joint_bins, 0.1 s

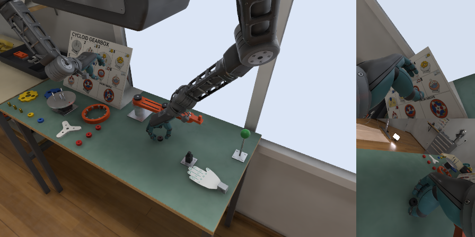R joints 40 4 -124 58 -66 20 90, 190 53 825, 0 0 -100, -53 85 0, 36, tips 15 21 124, 23 72 125, 6 72 125, -10 40 67. L joints -10 71 -79 109 -66 -81 143, 221 399 1018, 50 15 -85, -81 -25 -53, 52, tips 15 -14 124, 24 -81 126, 7 -80 125, -10 -40 66. Torso joints 684. Base. Camera -370 -406 1555, 63 41 -66, 55 -84 0

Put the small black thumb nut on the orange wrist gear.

126 128 130 125 128 129 125 85 128 128 128 128 126 128 128 126 128 128 128 128 128 128 128 128 128 128 128 139 128 128 128 128 128 128 128 128 128 128 128 128 128 128 128 128
